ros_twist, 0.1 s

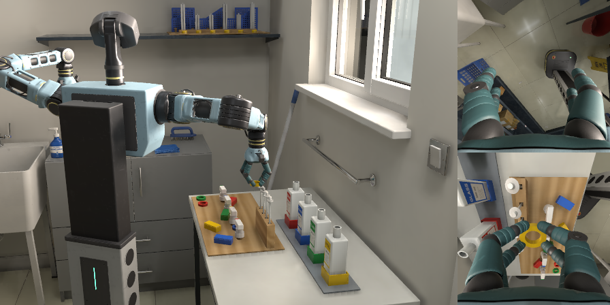R 214 -456 233, 0 1 -100, -48 88 1, 11, tips 19 -14 128, 19 13 128, -19 20 130, -19 -22 131. L 341 410 436, 0 0 -100, 0 -100 0, 112, tips 19 66 131, 19 -66 131, -19 -66 131, -19 66 131. Base. Camera -1424 -888 840, 91 30 -28, 31 -95 0

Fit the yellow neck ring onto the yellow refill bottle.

right_twist: {linear: {x: -0.149, y: -0.215, z: 0.043}, angular: {x: 0.00, y: 0.00, z: 0.00}}
right_gripper: {position: 0.000}
right_thumb: {thumb_x: 0.000, thumb_y: 0.000, thumb_z: 0.000}
right_index: {index_x: 0.000, index_y: 0.000, index_z: 0.000}
right_middle: {middle_x: 0.000, middle_y: 0.000, middle_z: 0.000}
right_ring: {ring_x: 0.000, ring_y: 0.000, ring_z: 0.000}
left_twist: {linear: {x: 0.000, y: 0.000, z: 0.000}, angular: {x: 0.00, y: 0.00, z: 0.00}}
left_gripper: {position: 0.112}
left_thumb: {thumb_x: 0.000, thumb_y: 0.000, thumb_z: 0.000}
left_index: {index_x: 0.000, index_y: 0.000, index_z: 0.000}
left_middle: {middle_x: 0.000, middle_y: 0.000, middle_z: 0.000}
left_ring: {ring_x: 0.000, ring_y: 0.000, ring_z: 0.000}
cmd_vel: {linear: {x: 0.000, y: 0.000}, angular: {z: 0.00}}
